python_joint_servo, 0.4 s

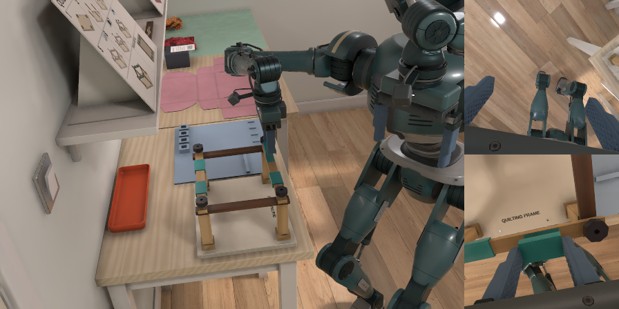R joints 89 55 -71 121 99 -106 102, 374 -215 189, 0 0 -100, -57 -82 0, 49. L joints 144 33 -119 78 -48 104 -141, 450 214 398, 0 0 -100, 0 -100 0, 110. Torso joints 333. Base. Camera 1086 547 840, -51 -66 -55, -76 65 -8
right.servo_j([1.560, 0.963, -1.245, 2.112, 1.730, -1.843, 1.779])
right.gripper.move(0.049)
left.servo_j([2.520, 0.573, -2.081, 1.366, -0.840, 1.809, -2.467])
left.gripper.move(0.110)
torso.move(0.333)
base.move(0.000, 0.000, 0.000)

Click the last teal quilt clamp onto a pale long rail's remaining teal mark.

right.servo_j([1.553, 0.975, -1.268, 2.124, 1.713, -1.819, 1.774])
right.gripper.move(0.039)
left.servo_j([2.521, 0.572, -2.081, 1.362, -0.839, 1.812, -2.468])
torso.move(0.332)
